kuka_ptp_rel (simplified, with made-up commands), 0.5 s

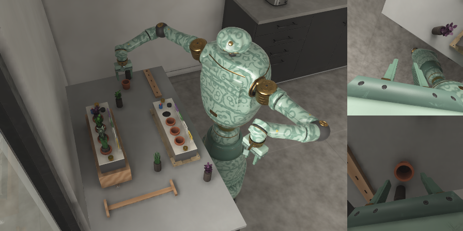R joints 75 90 -86 81 -113 87 -105, 354 -630 83, 0 -1 -100, 94 -35 0, 80. L joints 82 90 -62 126 144 -128 -100, 330 408 242, -1 1 -100, -5 -100 0, 38. Torso joints 351. Base. Camera 1163 839 1438, -44 -53 -72, -77 64 0

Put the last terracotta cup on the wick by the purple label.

R: PTP_REL {A1 0.07, A2 -0.15, A3 0.10, A4 0.10, A5 -0.19, A6 0.20, A7 0.19}
